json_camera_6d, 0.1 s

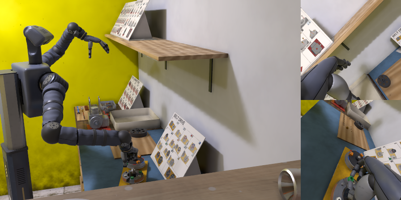R -118 332 1617, 1 96 28, 16 -28 95, 4, tips 18 33 106, 18 59 108, 6 44 64, -10 42 57, -22 42 52. L -329 -294 2045, 25 91 34, -96 28 -5, 96, tips 15 12 123, 21 -106 124, 4 -106 125, -13 -107 122, -28 -104 102. Camera 1609, -1 -97 -26
{"right": {"position": [-0.118, 0.332, 1.617], "rotation": [-0.987, -0.032, 0.155, 0.158, -0.281, 0.946], "gripper": 0.004, "thumb": [0.018, 0.033, 0.106], "index": [0.018, 0.059, 0.108], "middle": [0.006, 0.044, 0.064], "ring": [-0.010, 0.042, 0.057], "little": [-0.022, 0.042, 0.052]}, "left": {"position": [-0.329, -0.294, 2.045], "rotation": [0.145, 0.315, -0.938, -0.958, 0.280, -0.055], "gripper": 0.096, "thumb": [0.015, 0.012, 0.123], "index": [0.021, -0.106, 0.124], "middle": [0.004, -0.106, 0.125], "ring": [-0.013, -0.107, 0.122], "little": [-0.028, -0.104, 0.102]}}

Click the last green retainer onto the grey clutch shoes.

{"right": {"position": [-0.119, 0.352, 1.617], "rotation": [-0.987, -0.033, 0.154, 0.157, -0.276, 0.948], "gripper": 0.000, "thumb": [0.018, 0.036, 0.105], "index": [0.019, 0.055, 0.106], "middle": [0.006, 0.044, 0.064], "ring": [-0.010, 0.042, 0.058], "little": [-0.021, 0.041, 0.052]}, "left": {"position": [-0.329, -0.294, 2.046], "rotation": [0.146, 0.315, -0.938, -0.958, 0.280, -0.055], "gripper": 0.096, "thumb": [0.015, 0.012, 0.123], "index": [0.021, -0.106, 0.124], "middle": [0.004, -0.106, 0.125], "ring": [-0.013, -0.107, 0.122], "little": [-0.028, -0.104, 0.102]}}
